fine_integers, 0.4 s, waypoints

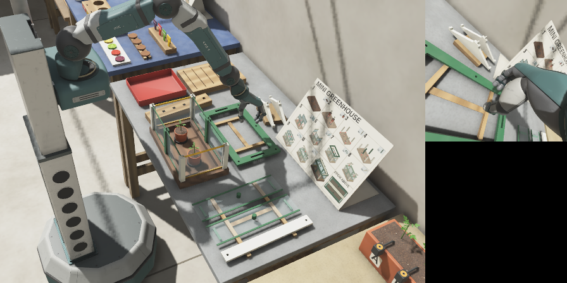R 637 -250 104, -10 -8 -99, 96 -27 -8, 46, tips 15 17 124, 21 77 125, 4 77 126. Base. Camera -181 -1346 1233, 38 63 -68, 88 -47 5
63667,-24970,10413,-24925,-18980,2014,4558,1509,1668,12435,2111,7740,12503,450,7712,12564,0,0,0

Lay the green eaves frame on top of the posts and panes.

69983,-21562,5569,-24399,-22130,1886,4598,1547,1622,12446,2107,7744,12501,452,7728,12569,3,-1,6
